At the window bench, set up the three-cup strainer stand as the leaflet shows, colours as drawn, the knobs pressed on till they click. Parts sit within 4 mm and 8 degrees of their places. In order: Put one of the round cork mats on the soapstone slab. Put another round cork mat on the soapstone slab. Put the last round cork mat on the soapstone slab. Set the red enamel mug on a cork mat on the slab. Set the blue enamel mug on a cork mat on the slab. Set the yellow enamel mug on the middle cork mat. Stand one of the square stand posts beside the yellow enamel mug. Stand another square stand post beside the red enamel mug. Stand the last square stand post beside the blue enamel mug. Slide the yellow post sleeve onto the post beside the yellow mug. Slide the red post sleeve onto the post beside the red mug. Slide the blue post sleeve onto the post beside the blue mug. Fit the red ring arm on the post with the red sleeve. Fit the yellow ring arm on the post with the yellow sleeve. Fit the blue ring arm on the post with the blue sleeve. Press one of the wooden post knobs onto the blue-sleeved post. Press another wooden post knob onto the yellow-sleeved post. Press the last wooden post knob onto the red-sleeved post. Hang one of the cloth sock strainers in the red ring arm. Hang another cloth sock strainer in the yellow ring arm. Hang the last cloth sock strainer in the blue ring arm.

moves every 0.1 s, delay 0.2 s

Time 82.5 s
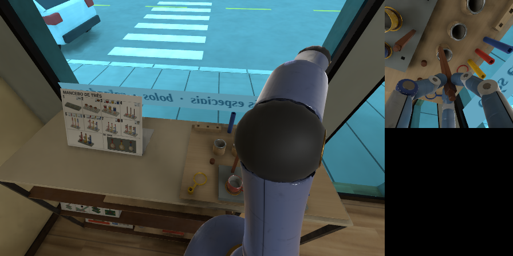C546 R573604357502598520512480597009t500488646i511506647m488506647e524537279

R539503462
R533513468
R525523476e510499497
R515524486e505501503
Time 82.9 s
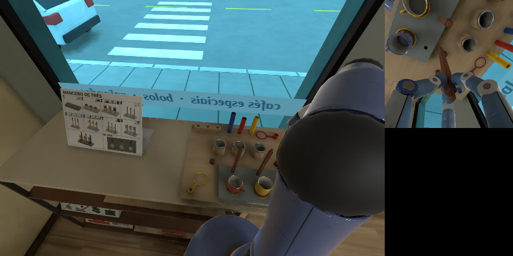C546 R590605341502598520512480597009t500488646i511506647m488506647e534534269

R506520495e502501505
R502512499e500501504
Re499500502
hold
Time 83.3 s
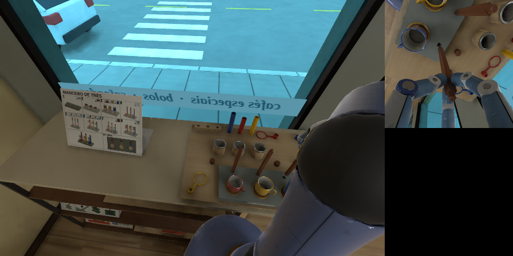C546 R598614334502598520512480597009t500488646i511506647m488506647e537533269

hold
R498501499
R496503498
R496503498499500500500
